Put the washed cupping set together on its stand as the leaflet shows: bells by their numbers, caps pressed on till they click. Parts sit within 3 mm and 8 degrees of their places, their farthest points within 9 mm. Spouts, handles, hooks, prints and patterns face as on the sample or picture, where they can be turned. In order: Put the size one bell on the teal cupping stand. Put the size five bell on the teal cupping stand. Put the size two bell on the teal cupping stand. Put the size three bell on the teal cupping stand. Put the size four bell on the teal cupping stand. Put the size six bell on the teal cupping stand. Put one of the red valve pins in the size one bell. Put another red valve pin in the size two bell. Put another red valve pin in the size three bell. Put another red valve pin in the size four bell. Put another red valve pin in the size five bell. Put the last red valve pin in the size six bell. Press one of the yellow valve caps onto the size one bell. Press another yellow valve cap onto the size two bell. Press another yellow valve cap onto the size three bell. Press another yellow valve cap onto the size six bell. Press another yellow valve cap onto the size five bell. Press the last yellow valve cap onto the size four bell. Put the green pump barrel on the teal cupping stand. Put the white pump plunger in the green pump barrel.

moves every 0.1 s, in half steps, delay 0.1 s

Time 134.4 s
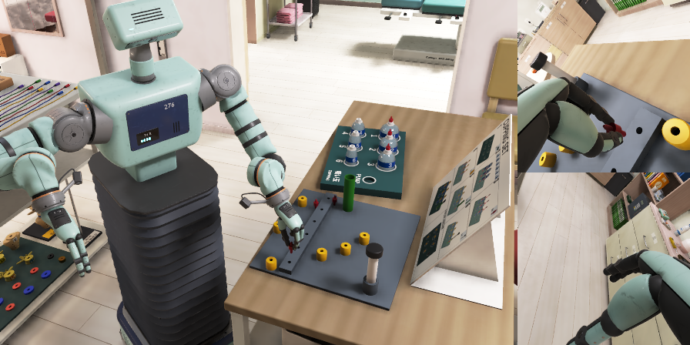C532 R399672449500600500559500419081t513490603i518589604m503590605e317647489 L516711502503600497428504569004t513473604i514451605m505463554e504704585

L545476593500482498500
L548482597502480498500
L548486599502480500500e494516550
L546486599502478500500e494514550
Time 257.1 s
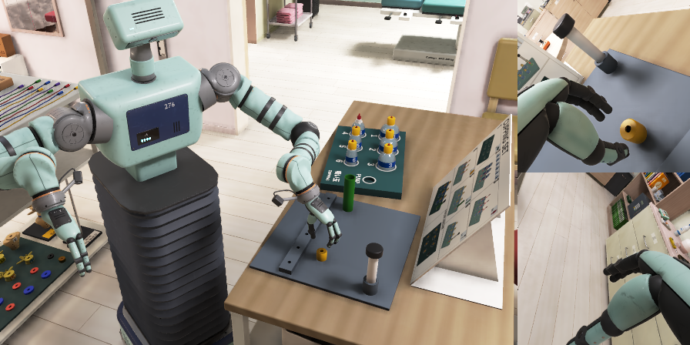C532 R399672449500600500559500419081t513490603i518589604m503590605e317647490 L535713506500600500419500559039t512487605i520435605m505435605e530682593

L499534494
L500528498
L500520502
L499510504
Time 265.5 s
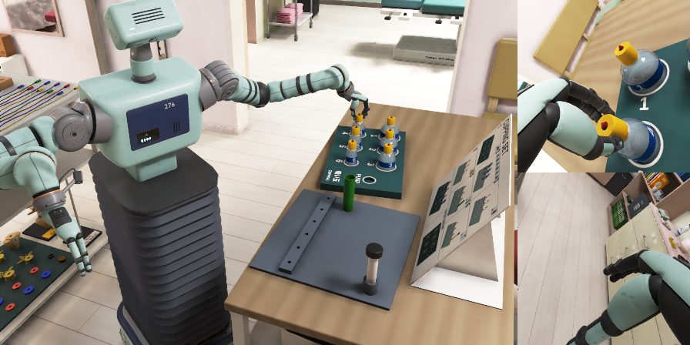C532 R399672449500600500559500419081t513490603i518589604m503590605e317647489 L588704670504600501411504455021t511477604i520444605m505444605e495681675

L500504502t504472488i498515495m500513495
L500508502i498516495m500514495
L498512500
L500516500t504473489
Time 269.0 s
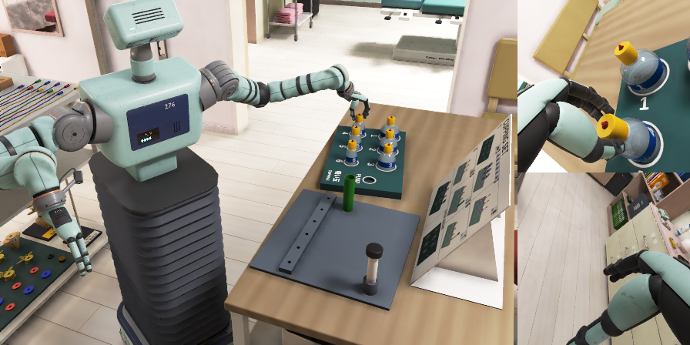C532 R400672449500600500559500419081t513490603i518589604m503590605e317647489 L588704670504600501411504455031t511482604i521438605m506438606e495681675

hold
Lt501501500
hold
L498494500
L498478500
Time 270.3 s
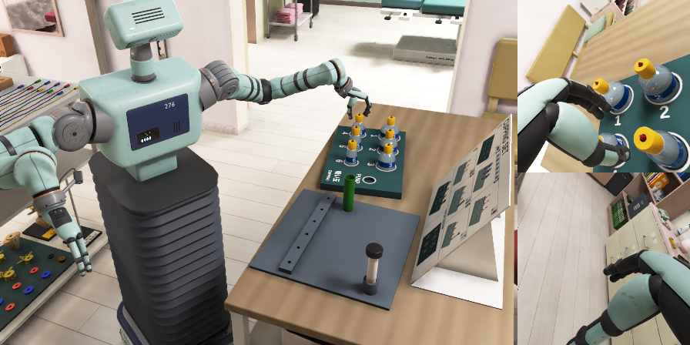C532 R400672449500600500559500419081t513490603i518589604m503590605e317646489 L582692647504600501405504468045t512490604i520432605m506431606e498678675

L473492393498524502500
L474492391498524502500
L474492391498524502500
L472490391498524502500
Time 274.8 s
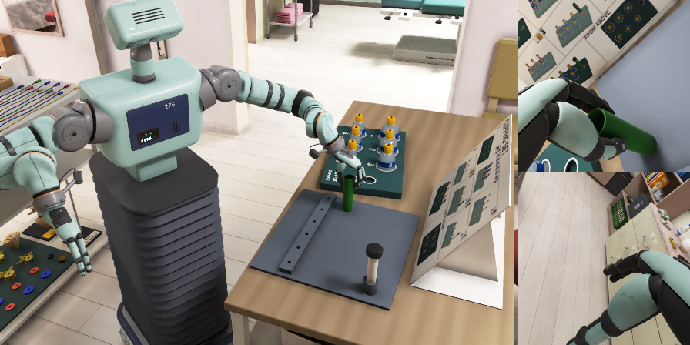C532 R400672449500600500559500419081t513490603i518589604m503590605e317646489 L561704558500600499404500530025t513481604i520443606m505443606e532675639

Lm500506498
Lt500490498i499504499
L500496502
L501482504
L504468509
L515462526500496500500
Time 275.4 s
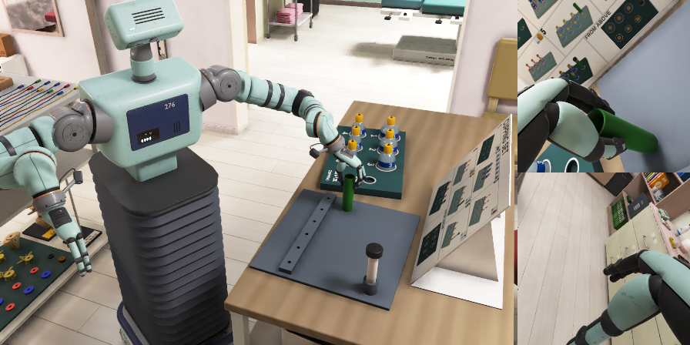C532 R400672449500600500559500419081t513490603i518589604m503590605e317646489 L561703558500600499404500530025t513481605i520443605m505443606e532674639

L525462546500490500500e499474527
L537468564500486500500e490476543
L544476577500484500500t500488497i499505498m500507497e483478548
L546484579502484498500t500487497i499506498e480486545
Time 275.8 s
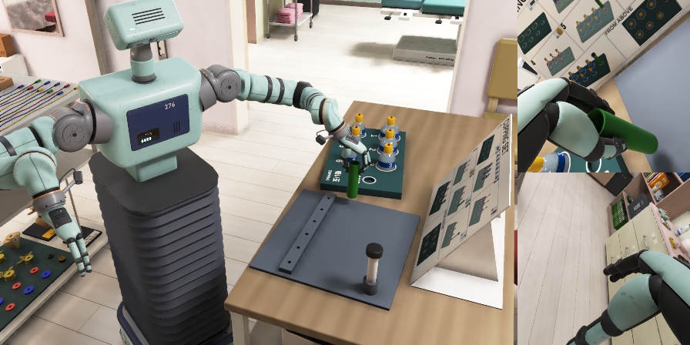C532 R400672449500600500559500419081t513490603i518589604m503590605e317647489 L567696567500600499403500523025t513481605i520443605m505443606e531668645

L546488577502484498500t500486496m500508497
L540494570500486500500t500486497
L534496559500488500500
L528500548502490498500
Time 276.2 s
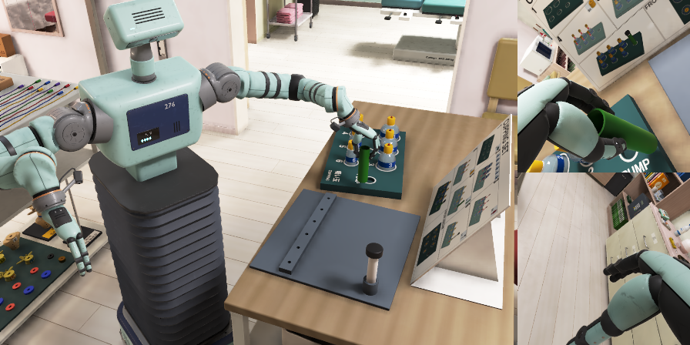C532 R400672449500600500559500419081t513490603i518589604m503590605e317647489 L577694583500600499401500512024t513481604i520444605m505444605e527666655

L522504538502492498500
L514508528
L507510517500498500500
L502506508500498500500
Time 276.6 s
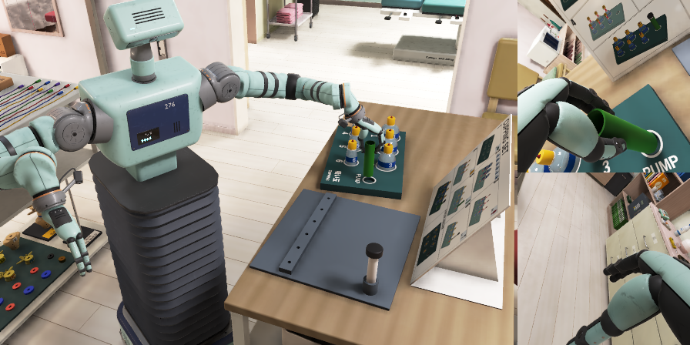C532 R400672449500600500559500419081t513490603i518589604m503590605e317647489 L582695591500600499400500507025t513481604i520444605m505444605e524667658

hold
hold
hold
L503504495502500502500
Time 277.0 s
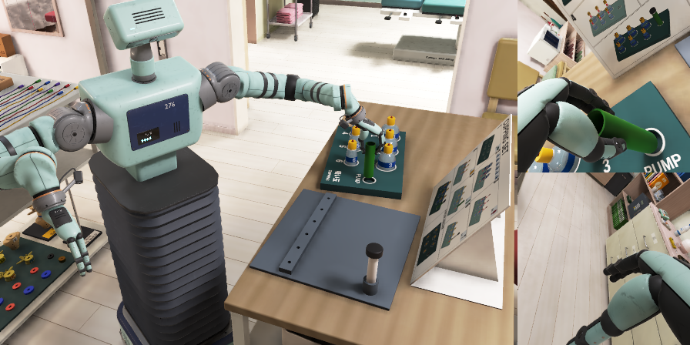C532 R400672449500600500559500419081t513490603i518589604m503590605e317646489 L583696592500600499400500506025t513481604i520444605m505444605e523668658

L507512493506500501500
L505514495504500501500
L500514498
L498512500
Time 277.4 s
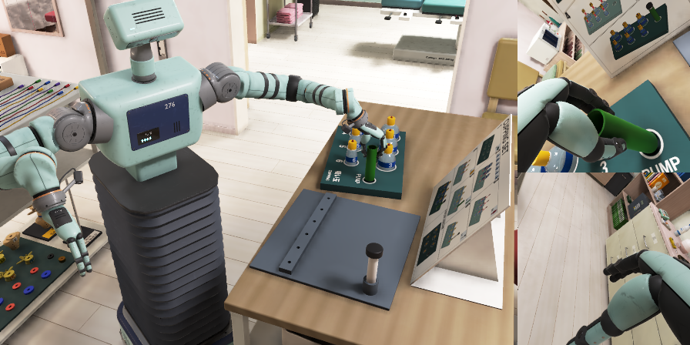C532 R400672449500600500559500419081t513490603i518589604m503590605e317646489 L584699591499600502400499506025t513481604i520444605m505444605e525668656

L498510500
L498510500
L498510500
L498506502t499486496i500505499
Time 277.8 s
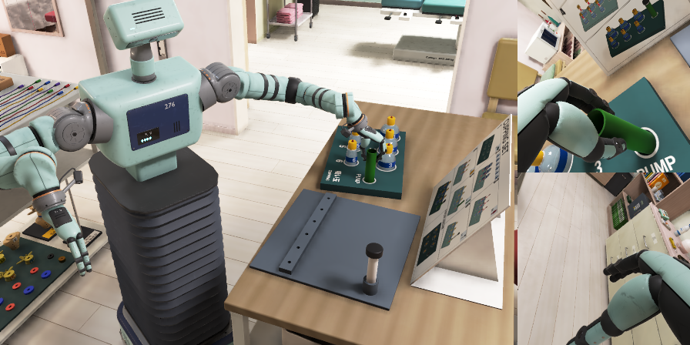C532 R400672449500600500559500419081t513490603i518589604m503590605e317646489 L584702591499600502400499506025t513481604i520444605m505444605e524670656

hold
hold
hold
Lt500493499i499502500m500504499
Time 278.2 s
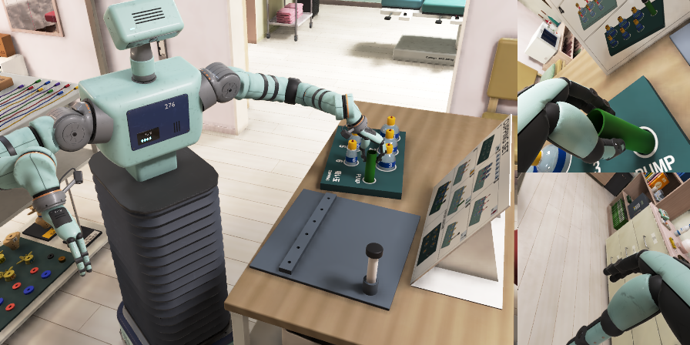C532 R400672449500600500559500419081t513490603i518589604m503590605e317646489 L584703591499600502400499506024t512481604i520444605m505444605e524670656

Lt501500500i499500500m500501500
Lt500501500i500499500m500499500
Lt500501500i500498500m500498500
Lt500501500i500498500m500498500
Lt500502500i500497500m500497500
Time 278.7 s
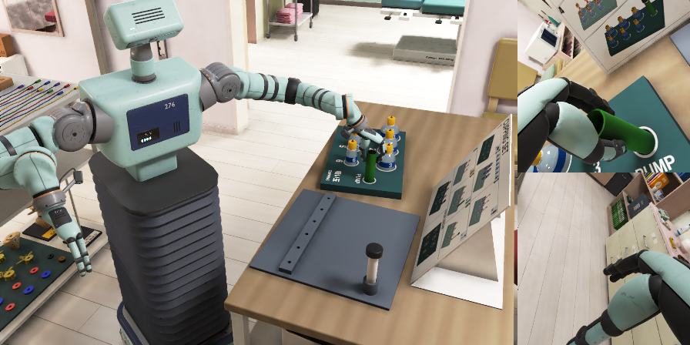C532 R400672449500600500559500419081t513490603i518589604m503590605e317646489 L584703591499600502400499506028t512483604i520442605m505442606e524670656

Lt500506500i500493500m500492500
Lt501505500
Lt501503500i500495500
hold
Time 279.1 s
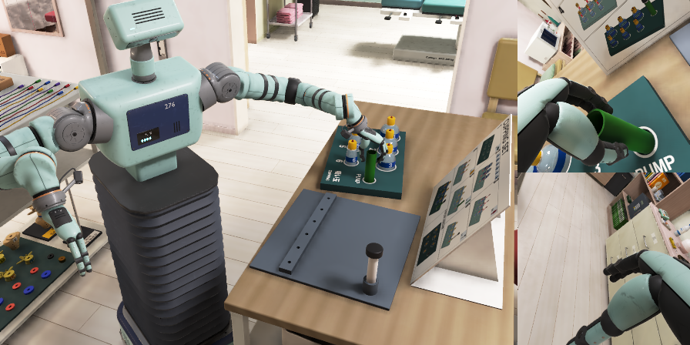C532 R400672449500600500559500419081t513490603i518589604m503590605e317646489 L584703591499600502400499506039t512487604i520436605m505435606e524670656

hold
hold
L498488500
L498470500
L500460500
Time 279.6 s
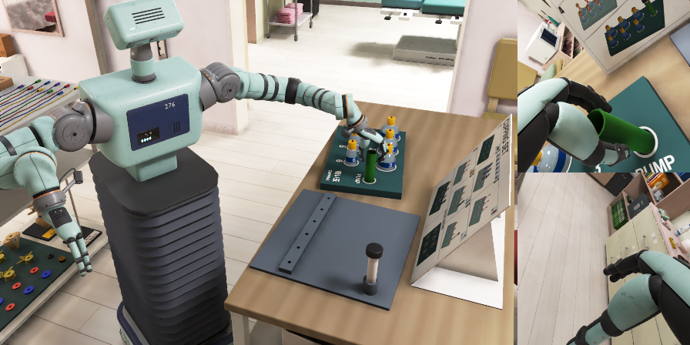C532 R400672449500600500559500419081t513490603i518589604m503590605e317646489 L584702591499600502400499506042t513488604i520434605m505433606e524670656

L498462500e507488496
L496468491
L494474471500502500500
L490478447500506500500t500505500i500495500m500495500
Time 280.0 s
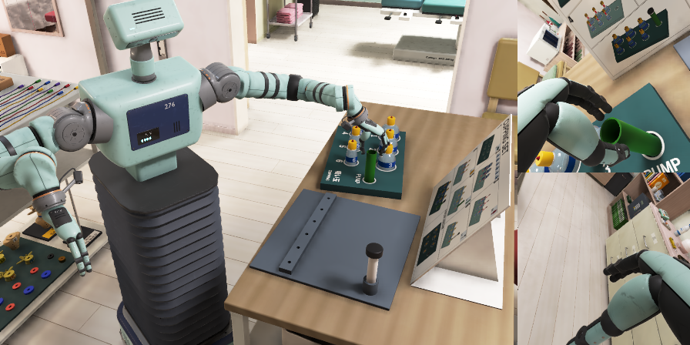C532 R400672449500600500559500419081t513490603i518589604m503590605e317646489 L583695590499600502400499506042t513488604i520434605m505433606e526667655

L485478425500512500500i500494500
L483480412500516500500
L481482404498518500500t500502500
L480484400498522500500e528516423
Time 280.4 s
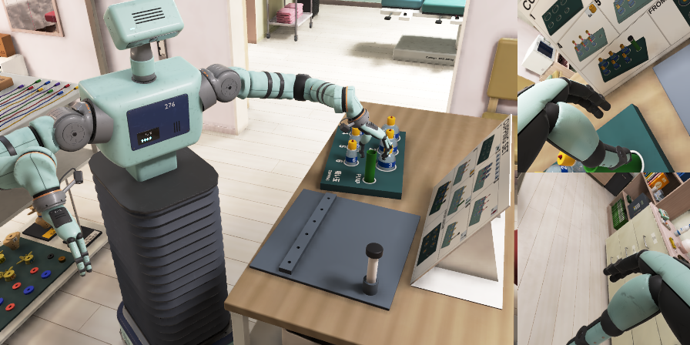C532 R400672449500600500559500419081t513490603i518589604m503590605e317646489 L581691574500600503401499514051t512492604i520429605m505429606e533664645

L480484398498522500500e524520416
L480484398498522500500e519520413
L480484398496522501500
L480486398496522501500
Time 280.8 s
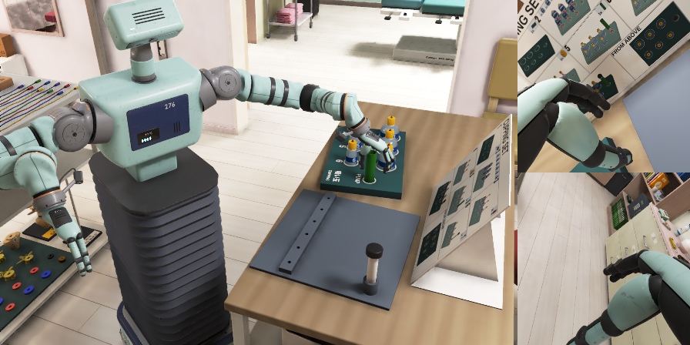C532 R400672449500600500559500419081t513490603i518589604m503590605e317646489 L577688552499600503404499529052t512493604i520428605m505429606e538667628

L480486398498522498500
L480486400498520498500
L478486400498520500500
L480484400498522500500
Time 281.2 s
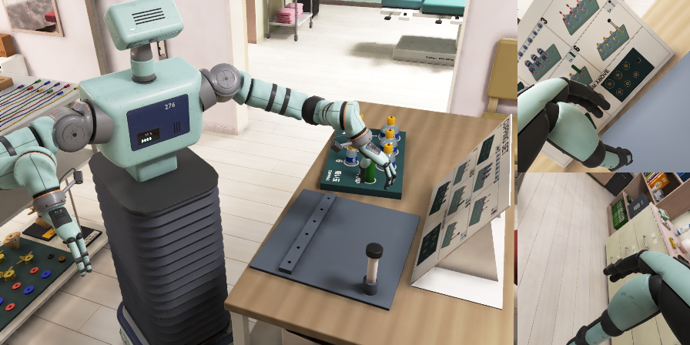C532 R400672449500600500559500419081t513490603i518589604m503590605e317646489 L572686529500600502410499544052t512493604i520428605m505428606e539668608

L480486398496522499500
L480486400496522499500
L480486400498522500500
L480488400498520500500
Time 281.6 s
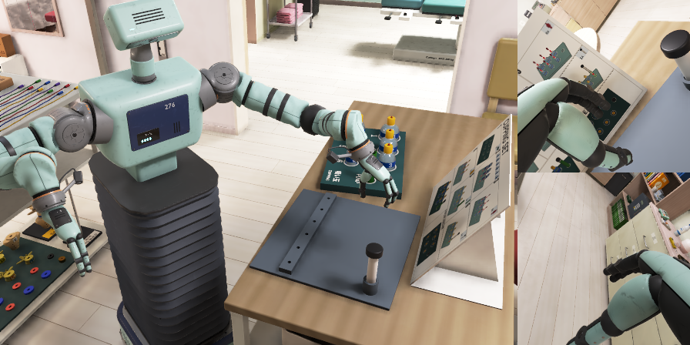C532 R400672449500600500559500419081t513490603i518589604m503590605e317646490 L568683507500600501418499558052t512493604i520428605m505428606e537666589

L481490402498520498500
L482494410498518498500
L484498422496514499500
L488504441496510499500
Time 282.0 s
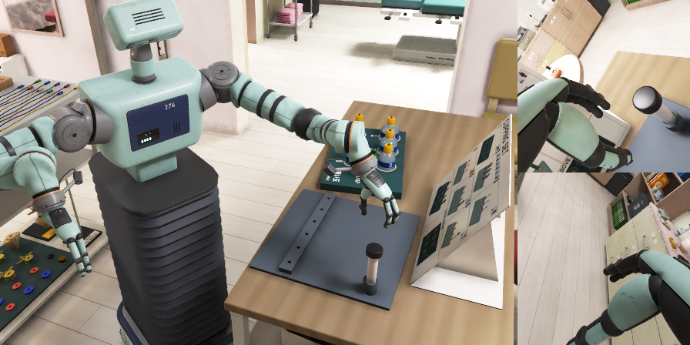C532 R399672449500600500559500419081t513490603i518589604m503590605e317646490 L564681485500600501428499569052t512493604i520428605m505428606e530659570

L493510465
L497510482
L499504496
L501500504500500500500
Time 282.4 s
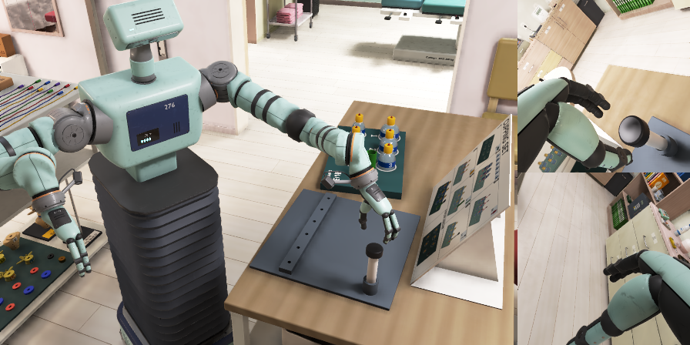C532 R399672449500600500559500419081t513490603i518589604m503590605e317646490 L562683475500600500431500572052t512493604i520428605m505428606e525656562

L501498504
hold
hold
hold
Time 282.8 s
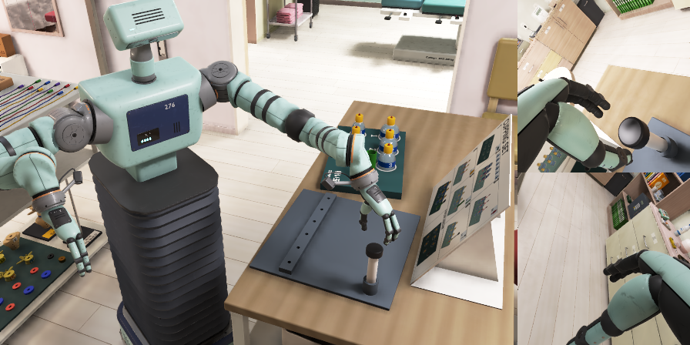C532 R399672449500600500559500419081t513490603i518589604m503590605e317646490 L562683475500600500431500572052t512493604i520428605m505428606e525656561

hold
L502498508
hold
hold
hold
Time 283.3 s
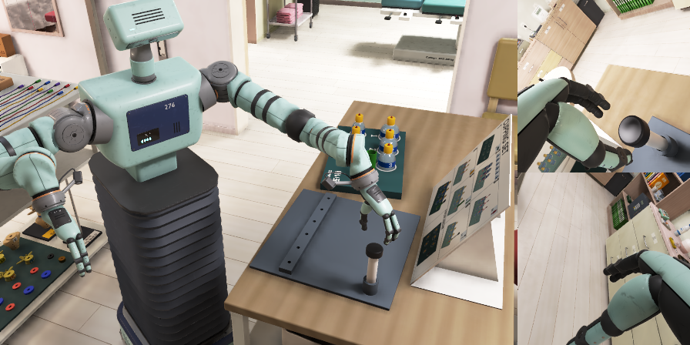C532 R399672449500600500559500419081t513490603i518589604m503590605e317647490 L562683475500600500431500572052t512493604i520428605m505428606e525656562

L498512498
L497528495
L497532495
L498530498
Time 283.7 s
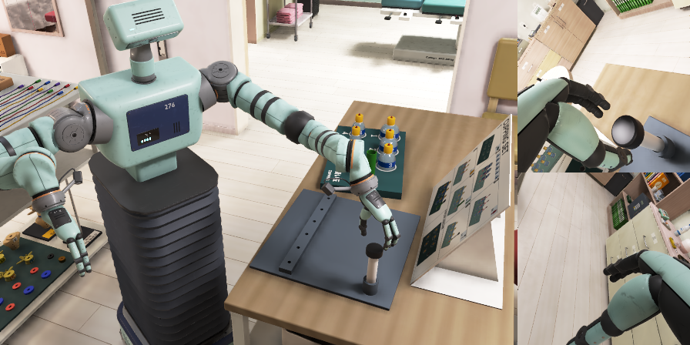C532 R399672449500600500559500419081t513490603i518589604m503590605e317647490 L562688474500600500431500572052t512493604i520428605m505428606e524657561

L498526502
L499520504
L499510504
hold
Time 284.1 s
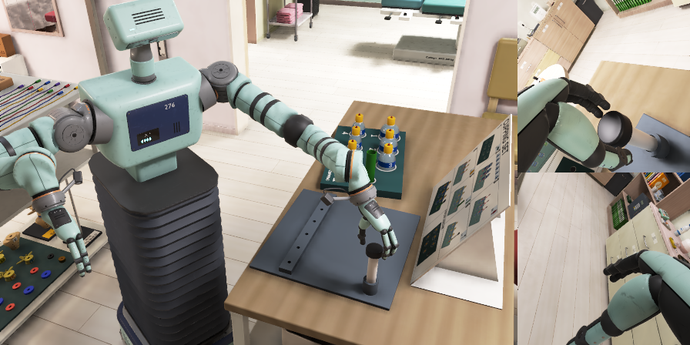C532 R399672449500600500559500419081t513490603i518589604m503590605e317647490 L562693474500600500431500572052t512493604i520428605m505428606e523660561

hold
Lt500497500i500503500m500503500
Lt500495500i500505500m500505500
Lt500495500i500505500m500505500
Lt500495500i500505500m500505500
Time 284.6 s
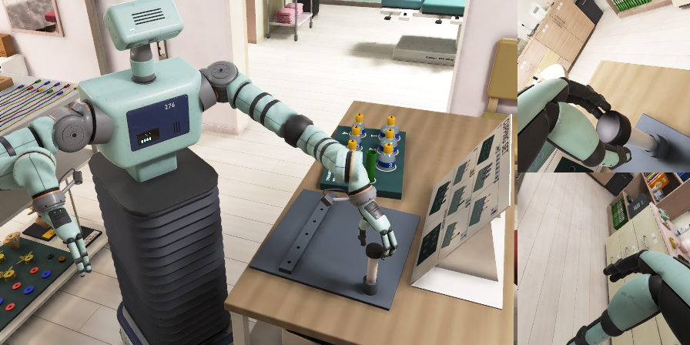C532 R399672449500600500559500419081t513490603i518589604m503590605e317647490 L562693474500600500431500572046t513490604i520431605m505432606e523660561

Lt500496500i500505500m500506500
Lt500496500i500505500m500506500
Lt500496500i500505500m500506500
Lt500496500i500505500m500506500
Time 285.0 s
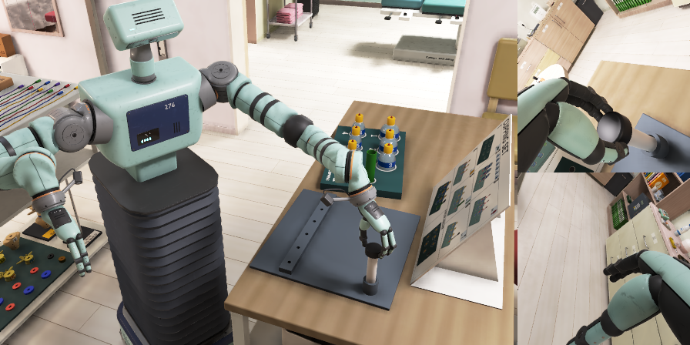C532 R399672449500600500559500419081t513490603i518589604m503590605e317647490 L562693474500600500431500572035t513486605i520437605m505438606e523660561

Lt500501500i500505500m500500499
Lt500495500i500501500m500503499
Lt501487498i499504499m500506498
Lt501481496i499506498m500509497
Li499507498
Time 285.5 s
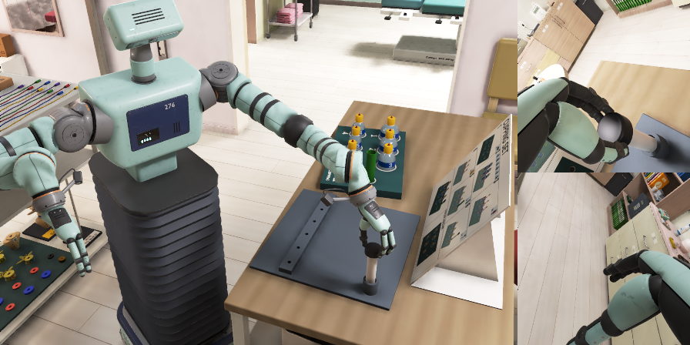C532 R399672449500600500559500419081t513490603i518589604m503590605e317647490 L562693474500600500431500572033t513485605i520440606m505440606e523660561

Lt501482496i499509498m500510497
hold
Lt501482496m500511497
hold
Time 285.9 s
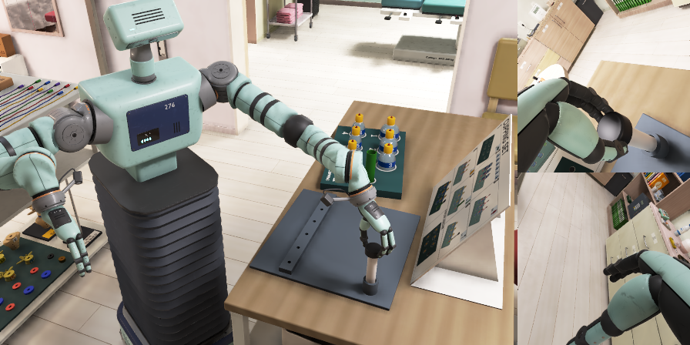C532 R399672449500600500559500419081t513490603i518589604m503590605e317647490 L562693474500600500431500572031t513484605i520440605m506440605e523660561

L501494504t502481495i499509498
L501484504t502480495
L498470502i499510498m499511496
L499452504
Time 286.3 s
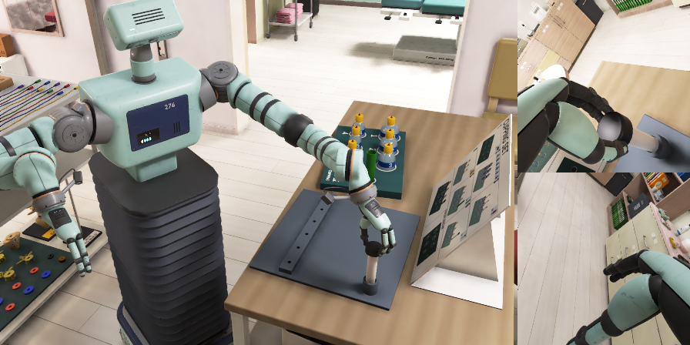C532 R399672449500600500559500419081t513490603i518589604m503590605e317647490 L562691474500600500431500572031t513484605i521440605m506440606e523659561

L500438508
L502432520500498500500
L505432538500496500500
L510440563500490502500
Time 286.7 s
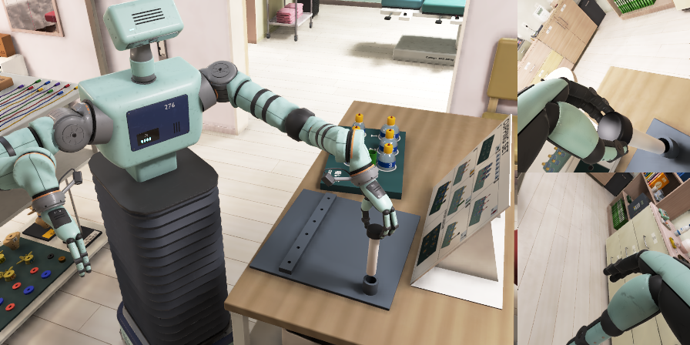C532 R399672449500600500559500419081t513490603i518589604m503590605e317646490 L562679476500600500430500572031t513484605i521440605m505441606e525655561

L515450587500484502500
L517460598500482500500e540514568
L517470605500482500500e537512574
L517478607502482502500
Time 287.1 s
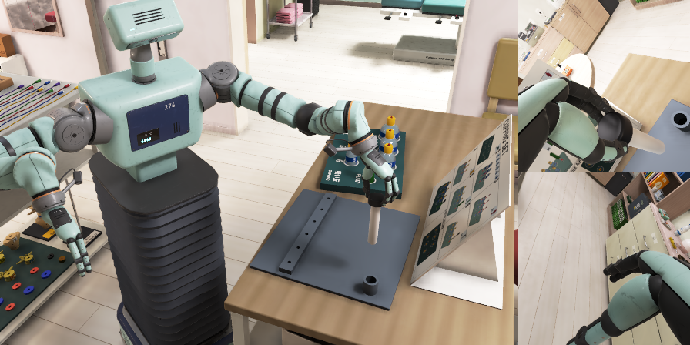C532 R400672449500600500559500419081t513490603i518589604m503590605e317647490 L565669494501600499423501563031t513484605i521440605m505441605e533657573

L517482607502482502500
L517484605502482502500
L517484605502482502500
L517484607502482502500
